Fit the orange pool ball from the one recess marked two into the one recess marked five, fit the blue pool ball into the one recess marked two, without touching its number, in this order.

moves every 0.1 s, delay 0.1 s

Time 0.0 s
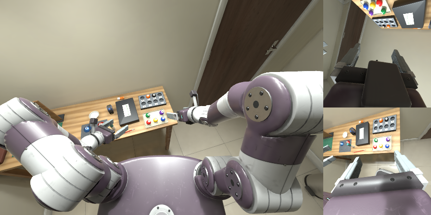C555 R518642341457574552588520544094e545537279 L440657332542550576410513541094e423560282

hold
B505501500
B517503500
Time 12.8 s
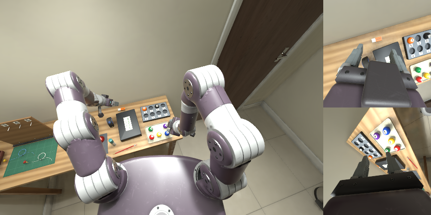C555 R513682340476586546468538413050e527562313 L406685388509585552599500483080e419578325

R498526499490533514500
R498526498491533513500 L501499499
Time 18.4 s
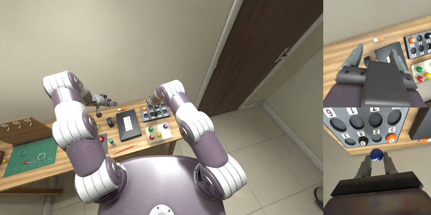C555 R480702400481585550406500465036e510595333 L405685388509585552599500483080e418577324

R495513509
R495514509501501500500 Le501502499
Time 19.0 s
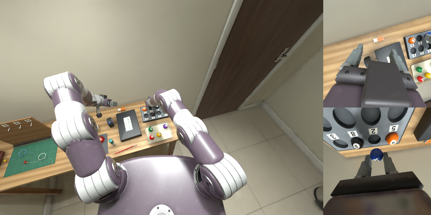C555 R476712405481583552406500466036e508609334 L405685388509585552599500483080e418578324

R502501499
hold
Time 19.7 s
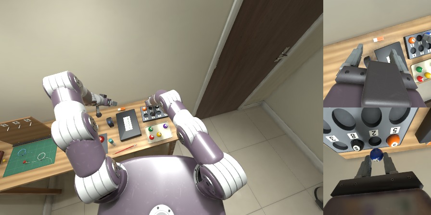C555 R476712406481584551406500466036e508611334 L405684388509585552599500483080e418577324

R502511496
R502515497
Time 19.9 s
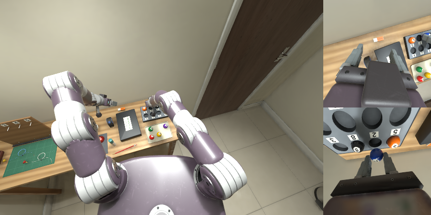C555 R477714405481584551406500466036e508612334 L405684388509585552599500483080e418577324

R501515497
R501513498
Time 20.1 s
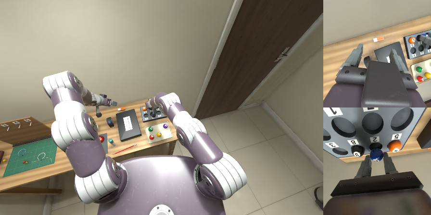C555 R477718405482584551406500466036e508615334 L405684388509585552599500483080e418577324

R501510498
R501507499
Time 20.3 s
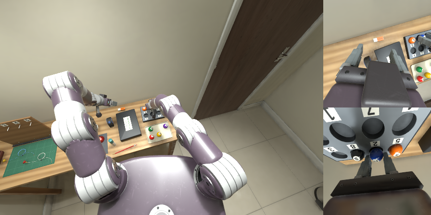C555 R477721405481584551406500466036e508619334 L405684388509585552599500483080e418577324

R501505498
R502503498
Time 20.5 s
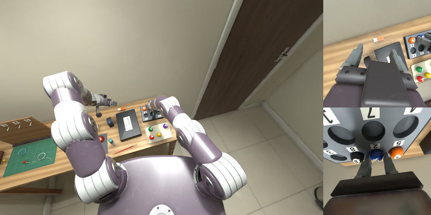C555 R477723405481584551406500466036e508621334 L405684388509585552599500483080e418577324

R502500498500499500510
R502500498500500500506
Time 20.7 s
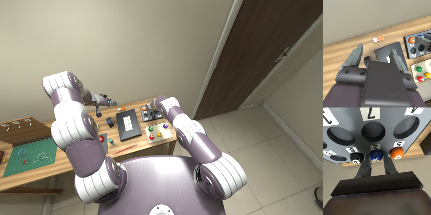C555 R476723405481584551406500466036e509622334 L405684388509585552599500483080e418577324

hold
R501499498
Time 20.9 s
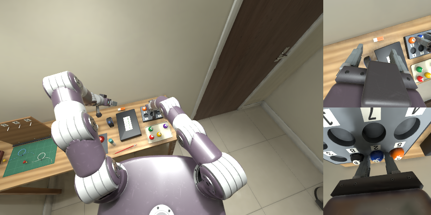C555 R477723405481584551406500466042e509623334 L405684388509585552599500483080e418577324

hold
hold
hold
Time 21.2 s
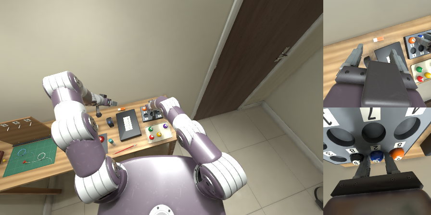C555 R477724405481584551406500466042e509623334 L405684388509585552599500483080e418577324

hold
R502490498
R502479497
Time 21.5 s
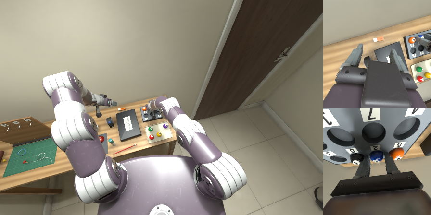C555 R477724405481584551406500466042e509623334 L405684388509585552599500483080e418577324

R503469494
R505462489500500500538e502459497 Le500500501
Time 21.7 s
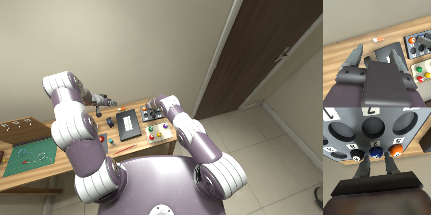C555 R477719405481584551406500466042e508618334 L405684388509585552599500483080e418577324

R509462482e506460488 Le500501502
R513468474e510467481
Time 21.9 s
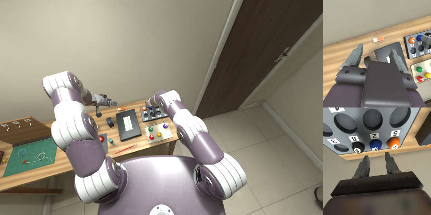C555 R477712404481584551406500466060e508609334 L405684388509585552599500483080e418577324

R517471468
R518476464
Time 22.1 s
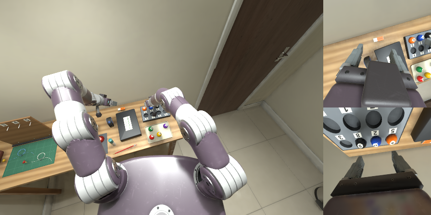C555 R479704399481584551406500466080e511601329 L405684387509585552599500483080e418576324

R518483465
R514490473
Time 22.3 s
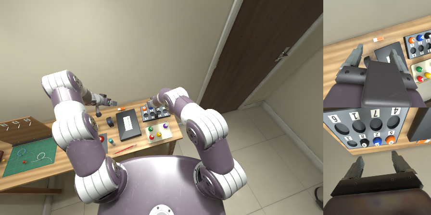C555 R483698392481584552406500466080e514596323 L405683388509585552599500483080e418576324

R509494483
R505498492
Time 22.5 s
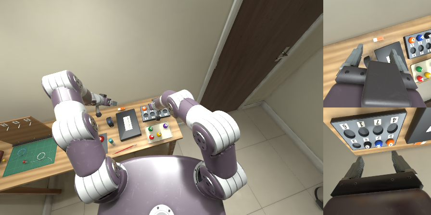C555 R486695386481584551406500466080e517592317 L405683388509585552599500483080e418576325

hold
hold
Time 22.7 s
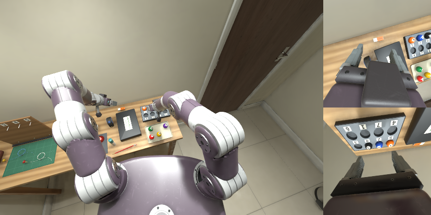C555 R486695385481584551406500466080e517592316 L405683388509585552599500483080e418576324

hold
hold
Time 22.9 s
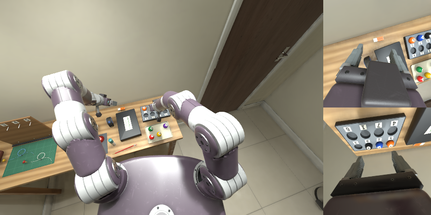C555 R487695385481584551406500466080e517592316 L405684388509585552599500483080e418576324

R501499498
R501499498
R501498498
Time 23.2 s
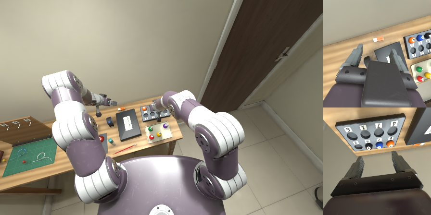C555 R487695385481584551406500466080e517592316 L405683388509585552599500483080e418576324

hold
hold
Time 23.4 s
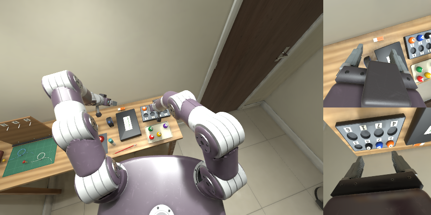C555 R487695385481584551406500466080e517592316 L405683388509585552599500483080e418576324

hold
hold
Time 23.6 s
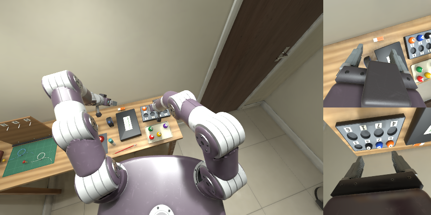C555 R487695385481584551406500466080e517592316 L405683388509585552599500483080e418576324

hold
hold
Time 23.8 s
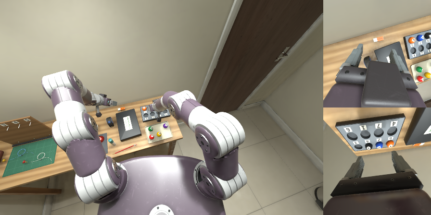C555 R487695385481584551406500466080e517592316 L405683388509585552599500483080e418576324

hold
hold
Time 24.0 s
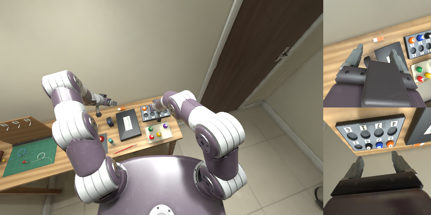C555 R487695385481584551406500466080e517592316 L405683388509585552599500483080e418576324

hold
hold
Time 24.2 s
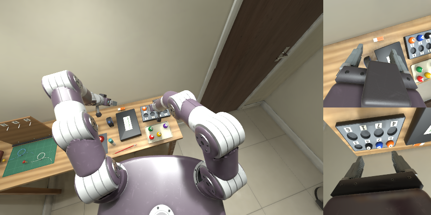C555 R487695385481584551406500466080e517592316 L405683388509585552599500483080e418576324

done
